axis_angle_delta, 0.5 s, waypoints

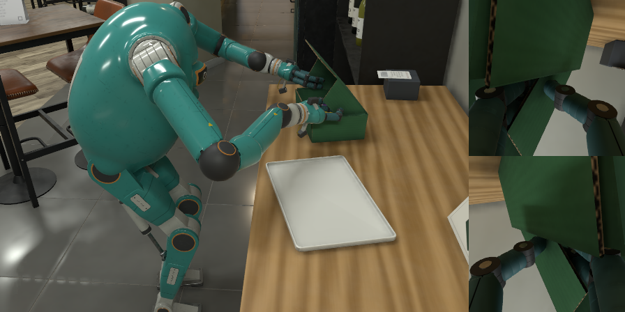R 579 -114 883, 82 54 -20, -52 84 14, 3, tips 0 -9 144, 12 11 147, -12 10 147. L 566 105 886, 87 -45 -20, 43 89 -14, 0, tips 0 5 144, 12 -9 148, -12 -9 147. Base. Camera 250 -1407 1487, 1 86 -50, 100 -3 -3

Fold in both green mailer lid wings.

right position: -3.0 -0.4 0.4; rotation: 0.05 -0.01 1.00 6.4; gripper: 2.6; thumb: 0.0 -1.8 0.1; index: 0.0 1.0 -0.1; middle: 0.0 1.1 0.0
left position: 0.0 0.1 -0.1; rotation: 0.52 0.22 -0.83 4.4; thumb: 0.0 -1.9 -1.0; index: 0.0 2.2 -1.2; middle: 0.0 1.9 -0.9
base: 0.0 0.0 0.0
